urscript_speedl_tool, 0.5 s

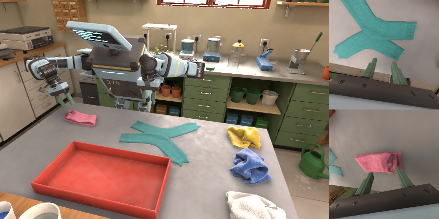R -555 577 1038, 36 93 -10, -90 37 24, 60. L -71 497 941, 1 100 0, -98 1 22, 41. Base. Camera 1476, 1 50 86, 100 -2 0

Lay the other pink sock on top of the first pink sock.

speedl(in_tool([0.005, -0.186, 0.039, -0.61, 0.00, -0.07]), a=5) # right
rq_move(92) # right
speedl(in_tool([0.000, 0.000, 0.000, 0.00, 0.00, 0.00]), a=5) # left
rq_move(161) # left
set_base([0.000, 0.000, 0.000])
